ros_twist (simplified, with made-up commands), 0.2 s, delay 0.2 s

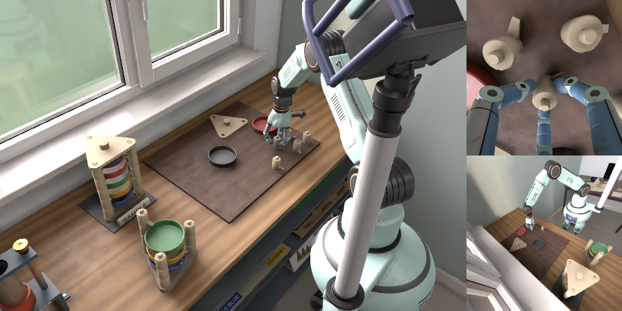R 485 -272 44, 0 0 -100, -39 92 -1, 26, tips 0 -20 147, 18 11 147, -19 11 147. Base. Camera -195 761 1041, 50 -56 -66, -74 -67 2

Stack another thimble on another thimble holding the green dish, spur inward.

twist: {linear: {x: 0.000, y: 0.000, z: 0.008}, angular: {x: 0.00, y: 0.00, z: 0.00}}
gripper: {position: 0.009}
thumb: {thumb_x: 0.000, thumb_y: 0.000, thumb_z: 0.000}
index: {index_x: 0.000, index_y: 0.000, index_z: 0.000}
middle: {middle_x: 0.000, middle_y: 0.000, middle_z: 0.000}
cmd_vel: {linear: {x: 0.000, y: 0.000}, angular: {z: 0.00}}
